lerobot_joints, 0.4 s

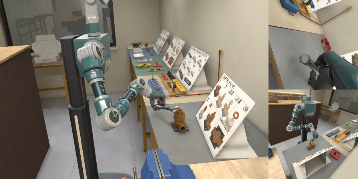R joints 19 32 -60 127 0 -76 22, 408 -5 45, 27 -20 -94, 75 65 7, 0, tips 19 38 104, 19 52 106, 6 45 63, -10 41 57, -22 41 52. Torso joints 752. Base. Camera 434 -1358 684, -12 93 -34, 99 11 -6
{"j1.pos": 19.1, "j2.pos": 32.4, "j3.pos": -59.5, "j4.pos": 127.4, "j5.pos": -0.3, "j6.pos": -76.2, "j7.pos": 22.4, "grip.pos": 0, "thumb_x.pos": 19.5, "thumb_y.pos": 38.3, "thumb_z.pos": 104.3, "index_x.pos": 19.3, "index_y.pos": 52.3, "index_z.pos": 106.4, "middle_x.pos": 6.4, "middle_y.pos": 45.4, "middle_z.pos": 62.6, "ring_x.pos": -9.6, "ring_y.pos": 41.4, "ring_z.pos": 56.8, "little_x.pos": -21.6, "little_y.pos": 41.2, "little_z.pos": 51.7, "t1.pos": 752.1, "forward.pos": 0.0, "left.pos": 0.0, "turn_left.pos": 0.0}

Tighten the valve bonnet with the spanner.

{"j1.pos": 23.4, "j2.pos": 34.6, "j3.pos": -49.6, "j4.pos": 128.7, "j5.pos": 25.5, "j6.pos": -77.7, "j7.pos": 22.3, "grip.pos": 0, "thumb_x.pos": 18.7, "thumb_y.pos": 48.3, "thumb_z.pos": 100.5, "index_x.pos": 21.0, "index_y.pos": 42.6, "index_z.pos": 101.9, "middle_x.pos": 6.4, "middle_y.pos": 44.5, "middle_z.pos": 63.3, "ring_x.pos": -10.6, "ring_y.pos": 42.3, "ring_z.pos": 55.9, "little_x.pos": -21.5, "little_y.pos": 41.7, "little_z.pos": 51.1, "t1.pos": 752.0, "forward.pos": 0.1, "left.pos": 0.0, "turn_left.pos": 0.0}
